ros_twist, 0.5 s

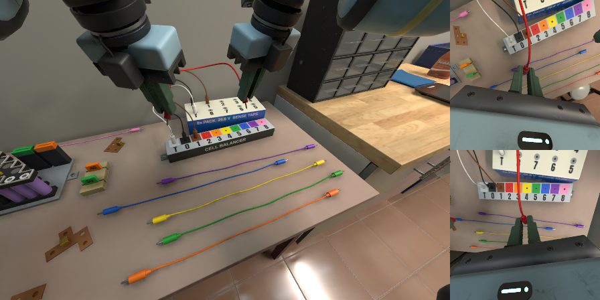R 563 -89 1018, 24 17 -95, 50 -86 -2, 11. L 513 73 1024, 30 -9 -95, -35 -93 -2, 11. Base. Camera 237 -9 1170, 71 -7 -70, -10 -99 0

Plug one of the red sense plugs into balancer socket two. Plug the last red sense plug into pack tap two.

right_twist: {linear: {x: 0.242, y: 0.035, z: -0.019}, angular: {x: 0.32, y: -0.46, z: 0.25}}
right_gripper: {position: 0.000}
left_twist: {linear: {x: 0.124, y: -0.072, z: -0.045}, angular: {x: -0.18, y: -0.52, z: 0.14}}
left_gripper: {position: 0.000}
cmd_vel: {linear: {x: 0.000, y: 0.000}, angular: {z: 0.000}}
